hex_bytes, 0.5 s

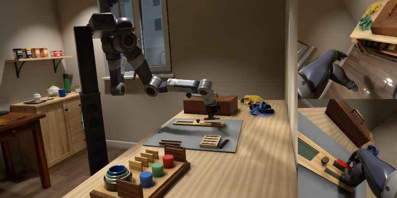R 325 394 1361, 9 100 1, 43 -5 90, 6, tips 18 32 106, 18 61 108, 6 45 63, -10 42 56, -22 42 51. L -77 167 1908, 0 100 0, -84 0 -54, 96, tips 15 12 123, 21 -106 124, 4 -106 125, -13 -107 122, -28 -104 102. Base. Camera 432, -2 18 98, 100 9 0

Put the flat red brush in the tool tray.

8007FD8457F47F27F5FFF8008008008008008008008008008008008008008008007FB804800800800800000800800800800800800800800800800800800800800800800800800
